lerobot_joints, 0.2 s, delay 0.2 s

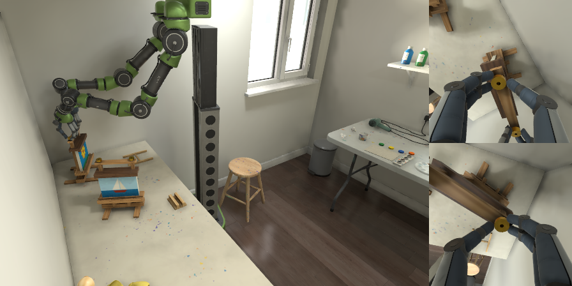R joints -10 42 52 38 -110 70, 659 -60 302, 1 1 -100, 61 -80 0, 21, tips 0 -20 145, 12 19 146, -12 19 147. L joints -11 25 81 10 -66 166, 672 87 301, 0 -1 -100, 91 -42 1, 23, tips 0 19 145, 12 -20 147, -12 -20 147. Torso joints 811. Base. Camera 284 1533 955, -26 -84 -47, -96 28 1
{"right_j1.pos": -9.5, "right_j2.pos": 42.2, "right_j3.pos": 51.9, "right_j4.pos": 37.6, "right_j5.pos": -110.2, "right_j6.pos": 70.2, "right_grip.pos": 17, "right_thumb_x.pos": 0.0, "right_thumb_y.pos": -19.5, "right_thumb_z.pos": 144.9, "right_index_x.pos": 11.5, "right_index_y.pos": 19.0, "right_index_z.pos": 145.7, "right_middle_x.pos": -11.5, "right_middle_y.pos": 19.2, "right_middle_z.pos": 146.8, "left_j1.pos": -11.2, "left_j2.pos": 25.1, "left_j3.pos": 80.8, "left_j4.pos": 9.7, "left_j5.pos": -66.4, "left_j6.pos": 165.9, "left_grip.pos": 18, "left_thumb_x.pos": 0.0, "left_thumb_y.pos": 19.5, "left_thumb_z.pos": 144.7, "left_index_x.pos": 11.5, "left_index_y.pos": -20.2, "left_index_z.pos": 146.6, "left_middle_x.pos": -11.5, "left_middle_y.pos": -20.4, "left_middle_z.pos": 146.8, "t1.pos": 810.5, "forward.pos": 0.0, "left.pos": 0.0, "turn_left.pos": 0.0}

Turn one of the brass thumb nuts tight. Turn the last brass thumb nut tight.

{"right_j1.pos": -9.5, "right_j2.pos": 42.7, "right_j3.pos": 51.0, "right_j4.pos": 37.4, "right_j5.pos": -110.2, "right_j6.pos": 69.6, "right_grip.pos": 19, "right_thumb_x.pos": 0.0, "right_thumb_y.pos": -20.5, "right_thumb_z.pos": 144.9, "right_index_x.pos": 11.5, "right_index_y.pos": 20.9, "right_index_z.pos": 146.4, "right_middle_x.pos": -11.5, "right_middle_y.pos": 20.2, "right_middle_z.pos": 146.8, "left_j1.pos": -11.2, "left_j2.pos": 25.0, "left_j3.pos": 80.8, "left_j4.pos": 9.3, "left_j5.pos": -66.4, "left_j6.pos": 166.2, "left_grip.pos": 19, "left_thumb_x.pos": 0.0, "left_thumb_y.pos": 21.5, "left_thumb_z.pos": 145.7, "left_index_x.pos": 11.5, "left_index_y.pos": -20.2, "left_index_z.pos": 146.5, "left_middle_x.pos": -11.5, "left_middle_y.pos": -20.0, "left_middle_z.pos": 146.7, "t1.pos": 810.5, "forward.pos": -0.2, "left.pos": 0.2, "turn_left.pos": 0.0}
